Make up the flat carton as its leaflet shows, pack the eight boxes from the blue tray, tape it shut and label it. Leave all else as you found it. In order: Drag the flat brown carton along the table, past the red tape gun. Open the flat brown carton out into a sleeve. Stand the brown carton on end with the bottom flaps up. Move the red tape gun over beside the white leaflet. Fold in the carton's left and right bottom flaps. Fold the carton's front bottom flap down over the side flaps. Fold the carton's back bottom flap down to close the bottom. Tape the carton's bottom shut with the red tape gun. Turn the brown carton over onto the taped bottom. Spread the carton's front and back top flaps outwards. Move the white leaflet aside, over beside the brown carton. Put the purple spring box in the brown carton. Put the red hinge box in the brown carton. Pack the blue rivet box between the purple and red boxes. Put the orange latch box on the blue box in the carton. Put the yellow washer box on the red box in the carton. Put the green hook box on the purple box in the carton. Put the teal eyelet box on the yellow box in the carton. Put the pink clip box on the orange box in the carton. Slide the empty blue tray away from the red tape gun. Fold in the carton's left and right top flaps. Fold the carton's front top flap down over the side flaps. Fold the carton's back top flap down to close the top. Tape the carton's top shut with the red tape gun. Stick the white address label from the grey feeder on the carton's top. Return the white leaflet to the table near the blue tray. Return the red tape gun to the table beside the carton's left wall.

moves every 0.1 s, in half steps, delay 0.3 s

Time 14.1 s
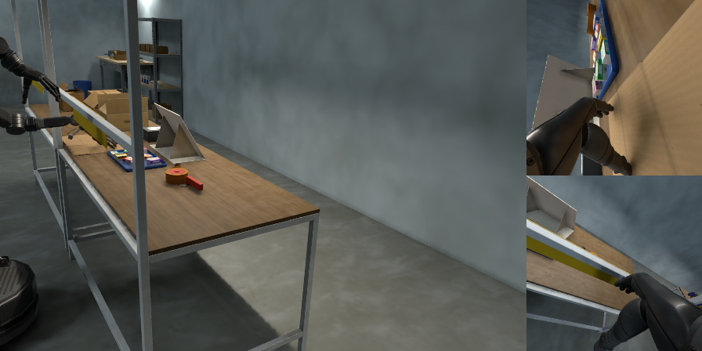C519 R290568658508600503594491532096t515488623i521606624m504606625r487607622l472604602e236566589 L276669862534576555414502551096t512508624i521394624m504394625r487393622l472396602e168633822

L469510471497526500500t513503499
L470510466496526499500t513502500
L469510461497526500500t514500500
L472510463497522500500t515499501i501500500
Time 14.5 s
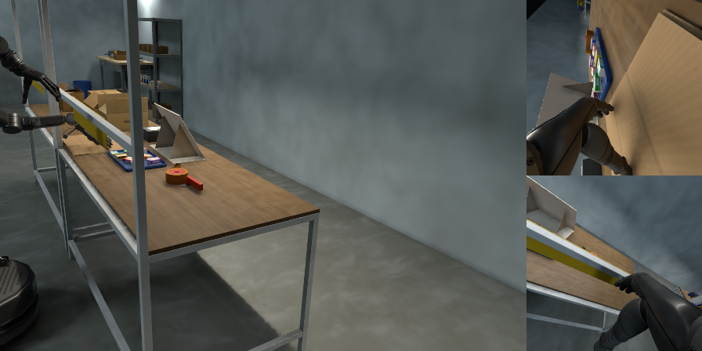C519 R290568658508600503594491532096t515488623i521606624m504606625r487607622l472604602e237566589 L271669859543576549424502565096t512512623i520394624m504394625r487393622l472396602e162632824

L483508476t514497501
L491510489496504499500t513495502i502500500
Lt513494502
Lt513493503
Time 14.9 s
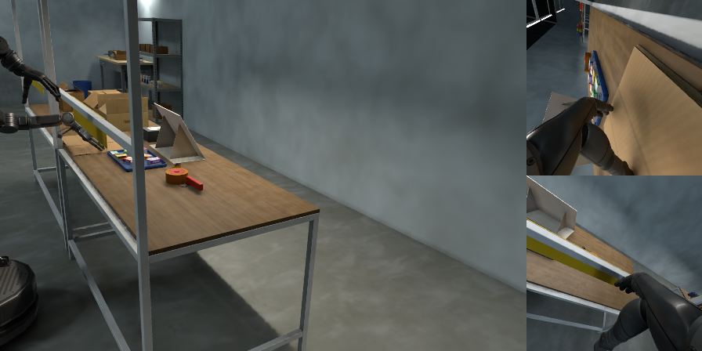C519 R290568658508600503594491532096t515488623i521606624m504606625r487607622l472604602e237566589 L266669852551576541436501577096t514517621i520394624m504394625r487393622l472396602e157632824

L498510496t510492503i501504501m500501500r500501500l500501500
L498496496490490500500t503488504i500511502m500507500r500507500l500505503
L501476496483478500500t501484503i500516501m500512500r500512500l500508504
L504466495477470498500i500514500m500512500r500512500
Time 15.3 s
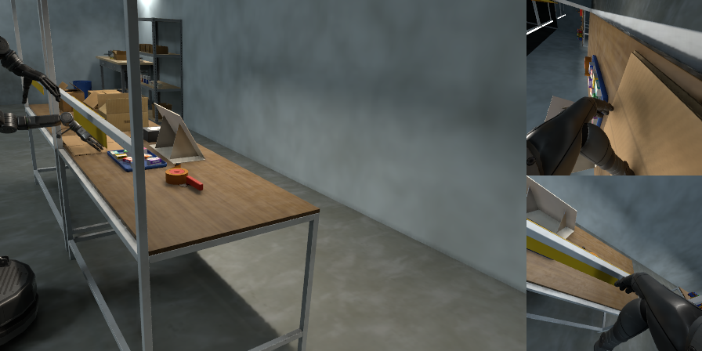C519 R290568658508600503594491532096t515488623i521606624m504606625r487607622l472604602e237566589 L265669851552575540438502578096t514517621i521394624m504394625r487393622l472396602e156632824

L508464496478466496500t500490500i500511500m500512500r500512500l501507503
L510474493480464498500t499490500i500505500m500512500r500512500l501506503
L515486489480466498500t499497500m500501500r500506500l500509503
L518494488480466498500t501480500i500512500m500504500r500505500l500508502
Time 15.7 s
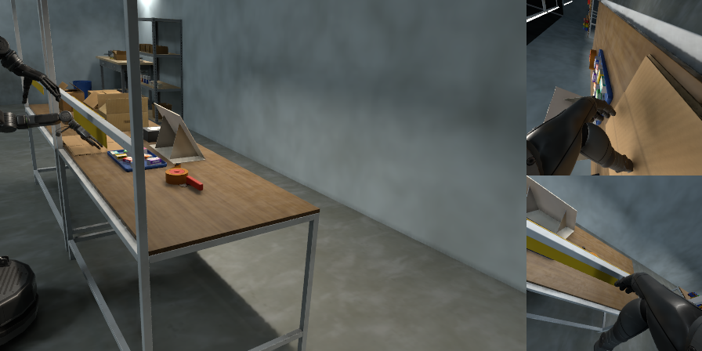C519 R290568658508600503594491532096t515488623i521606624m504606625r487607622l472604602e237566589 L265666851547579539429508570080t516502625i521409625m504405625r488404622l472403606e155631825

L518498488480466498500t500498500i500502500m500503500r500502500l500501500
L518498488480466498500t500498500l500499499
L518496488480466498500t500503500
L518496488480466498500
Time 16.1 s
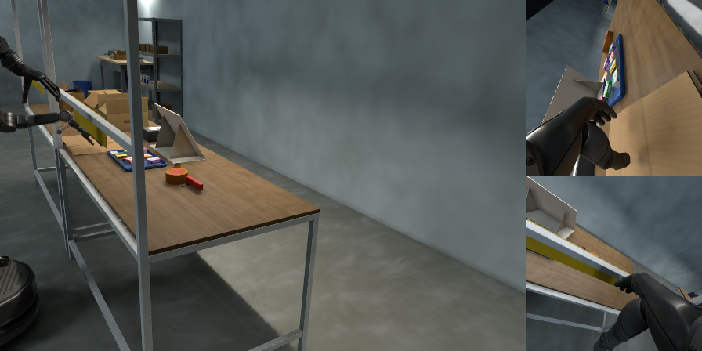C519 R290568658508600503594491532096t515488623i521606624m504606625r487607622l472604602e237566589 L268663849539584537415518549064t515493625i521417625m504412625r488414622l473415610e156632825

L517496487478466499500
L517496487478466499500
L517496490481466499500
L517500490481466499500
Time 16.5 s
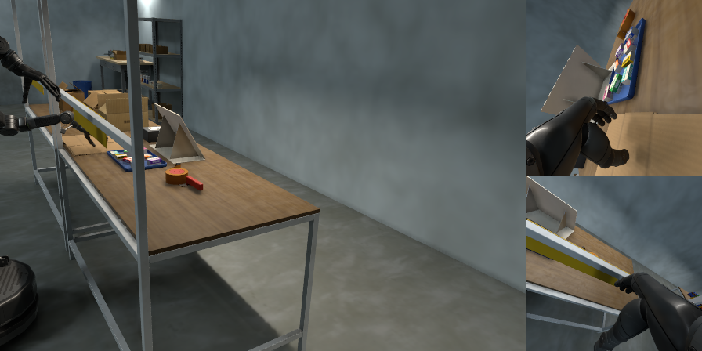C519 R290568658508600503594491532096t515488623i521606624m504606625r487607622l472604602e237566589 L271663847532589534406524525058t515490625i521417625m504416625r488416622l474417611e159635822

L517498490481466499500
L517496490480466498500
L515496489480466498500
L515498489478466499500
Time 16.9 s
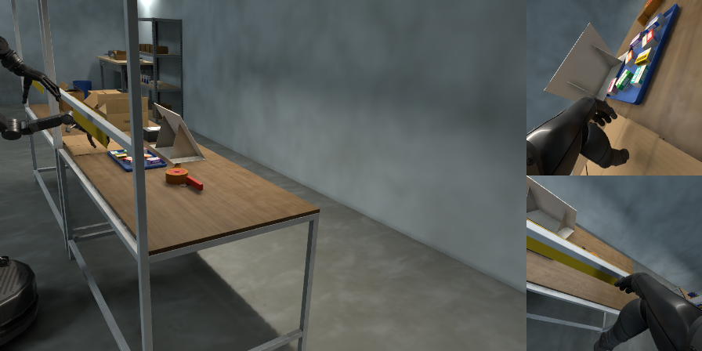C519 R290568658508600503594491532096t515488623i521606624m504606625r487607622l472604602e237566589 L275663844525593527404526498058t515490625i521417625m504416625r488416622l474417611e165640818

L517498490480468500500
L517498490481468499500
L515498489481466499500
L515498489481466499500
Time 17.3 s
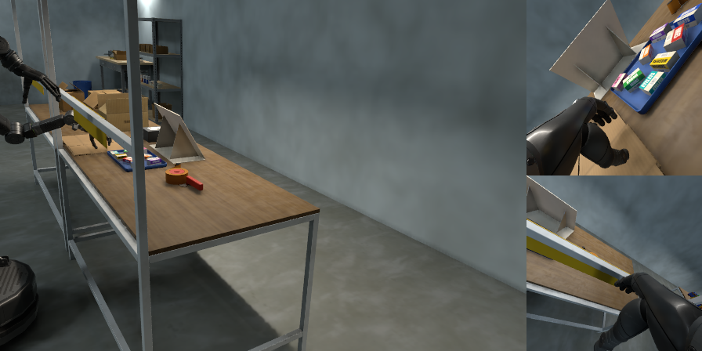C519 R290568658508600503594491532096t515488623i521606624m504606625r487607622l472604602e237566589 L278663842521596519407525472058t515490625i521417625m504416625r488416622l474417611e172643813

L516496492481466499500
L514498491478466499500
L514498491478466499500
L515498489481466499500
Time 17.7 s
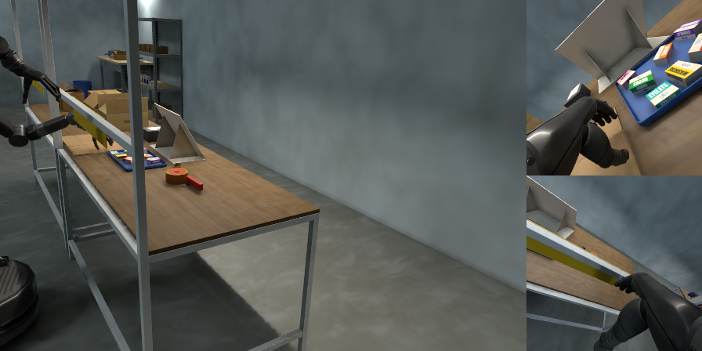C519 R290568658508600503594491532096t515488623i521606624m504606625r487607622l472604602e237566589 L282663840518598510417520448058t515490625i521417625m504416625r488416622l474417611e180645807

L514498491481466499500
L514498491481468499500
L514498491481468499500
L510496493486476499500
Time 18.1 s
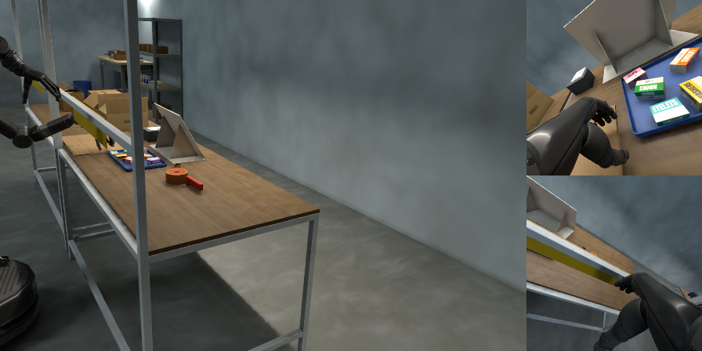C519 R290568658508600503594491532096t515488623i521606624m504606625r487607622l472604602e237566589 L285663837517598500432512428058t515490625i521417625m504416625r488416622l474417611e188645802

L504498498493488500500
hold
L497498500
hold
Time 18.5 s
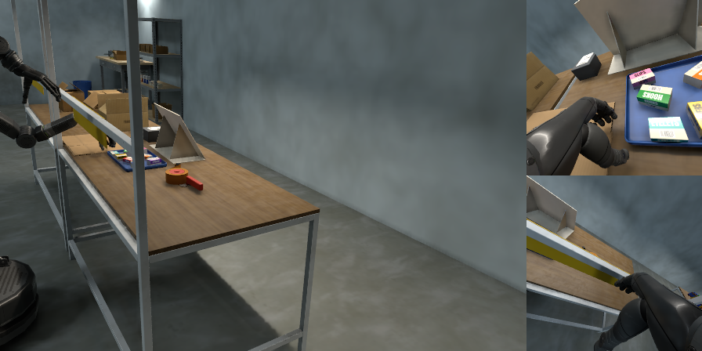C519 R290568658508600503594491532096t515488623i521606624m504606625r487607622l472604602e237566589 L288663835519598491449502414058t515490625i521417625m504416625r488416622l474417611e194643798

B502501500
B510507500
B523516500
B534523500
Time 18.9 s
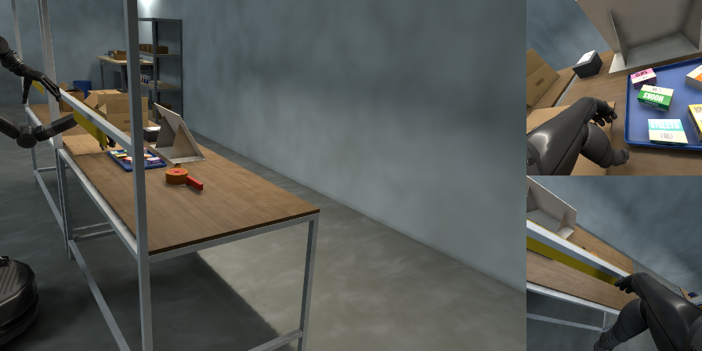C519 R290568658508600503594491532096t515488623i521606624m504606625r487607622l472604602e236566589 L288663835519598491450501413058t515490625i521417625m504416625r488416622l474417611e195643798

B539526500
B537525501
B527519500
B512508500
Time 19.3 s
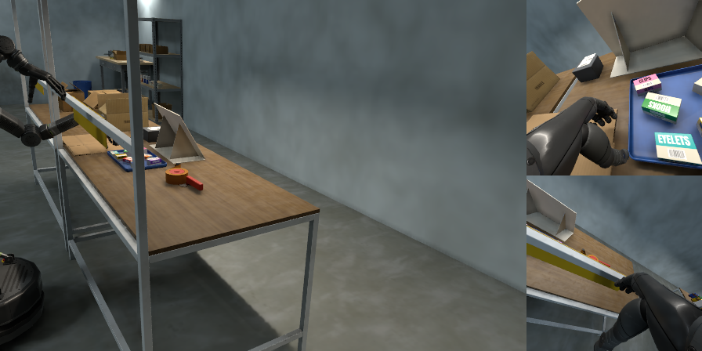C519 R295568665509600504594490532096t515488623i521606624m504606625r487607622l472604602e243566597 L294662842520598491450502413058t515490625i521417625m504416625r488416622l474417611e201643806

hold
hold
hold
hold
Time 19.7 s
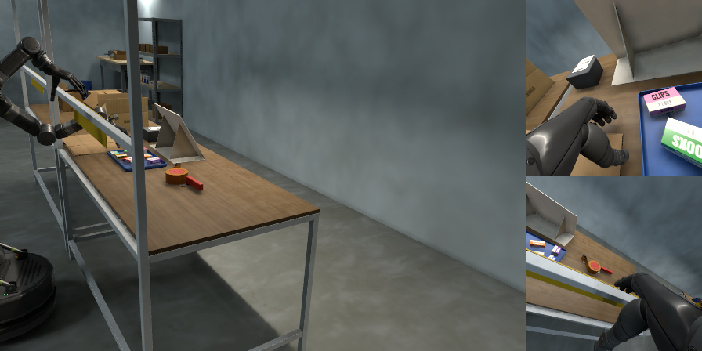C519 R306568680508600502594492532096t515488623i521606624m504606625r487607622l472604602e251566608 L304664856519598490450501413058t515490625i521417625m504416625r488416622l474417611e209644817

hold
hold
hold
hold
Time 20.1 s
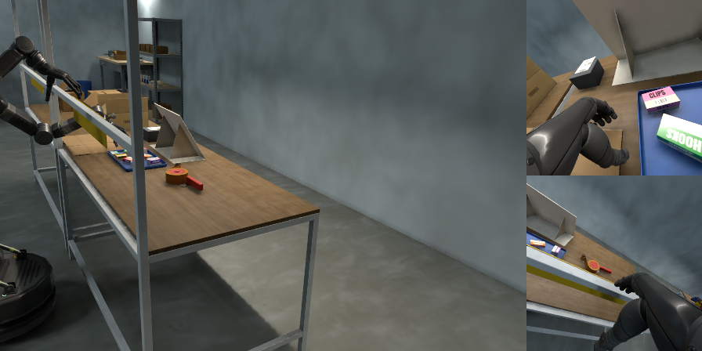C519 R304568676508600504594491532096t515488623i521606624m504606625r487607622l472604602e251566607 L302662853519598491450502413058t515490625i521417625m504416625r488416622l474417611e209643816

hold
hold
L505518506501500506500
L509534509503500510500
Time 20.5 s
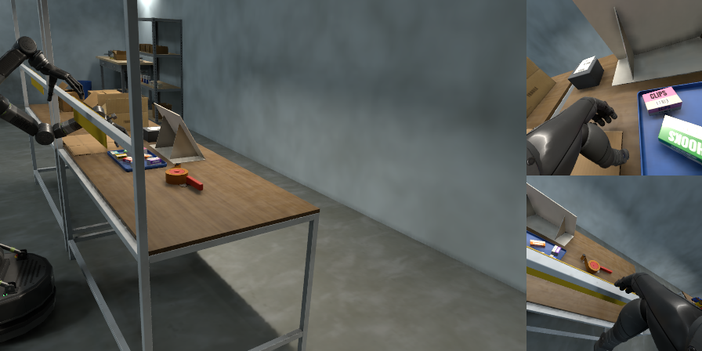C519 R305568677508600503594491532096t515488623i521606624m504606625r487607622l472604602e251566608 L303663854519598491450502413058t515490625i521417625m504416625r488416622l474417611e209643817

L505538506
L500528503
L493514500
L487504498500500500500
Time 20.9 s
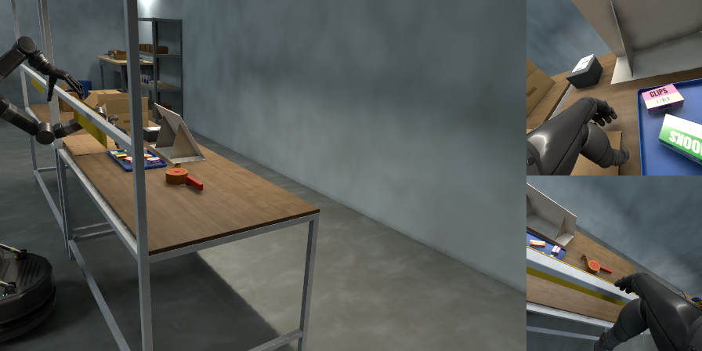C519 R305568677508600503594491532096t515488623i521606624m504606625r487607622l472604602e251566608 L303666855516598491450500413058t515490625i521417625m504416625r488416622l474417611e211642816

L476500495
L470500491500504500500
L464500481500512500500
L457500474499520502500
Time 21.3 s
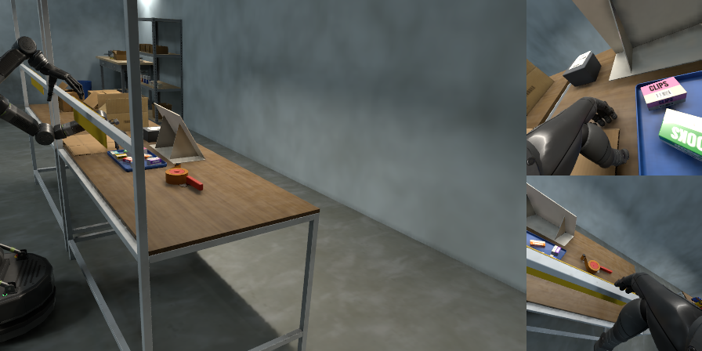C519 R305568677508600503594491532096t515488623i521606624m504606625r487607622l472604602e251566608 L303670855515599492450501413058t515490625i521417625m504416625r488416622l474417611e210644816

L452500468499526502500
L451500465499530502500
L451500465498532499500
L451500465498532499500
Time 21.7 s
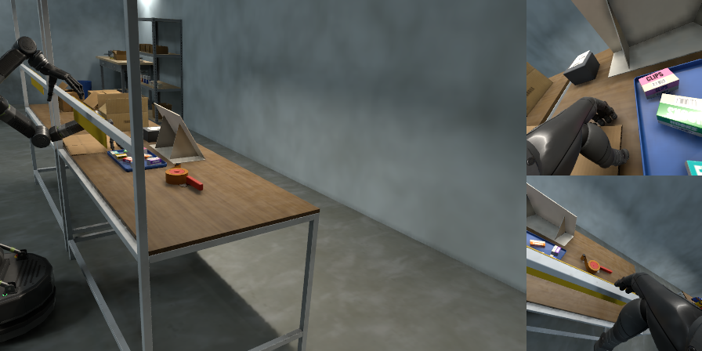C519 R305568677508600503594491532096t515488623i521606624m504606625r487607622l472604602e251566608 L297670852514599492444501417058t515490625i521417625m504416625r488416622l474417611e203648816

L454500464499532502500m499501500
L456500466499530502500
L460500466499528502500m500501500r499503500
L463500466497526500500
